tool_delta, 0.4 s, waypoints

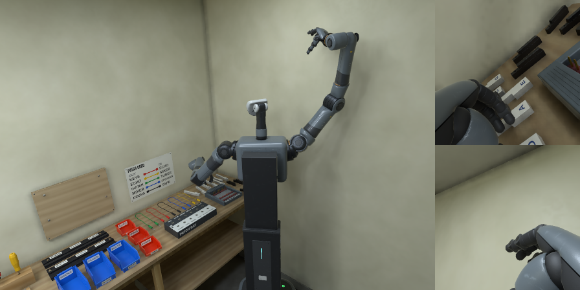R 509 -25 1566, -36 42 83, 27 -81 52, 96, tips 17 -13 122, 29 106 123, 6 107 125, -18 107 121. L -160 1000 2031, 3 100 3, -75 4 -66, 37, tips 17 -20 123, 26 -73 124, 6 -73 125, -13 -40 67. Base. Camera 1916, -3 32 95, 100 8 0

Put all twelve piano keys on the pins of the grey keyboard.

R500500500 L499505529500500500473t501488497i499507499m500507499r500500498
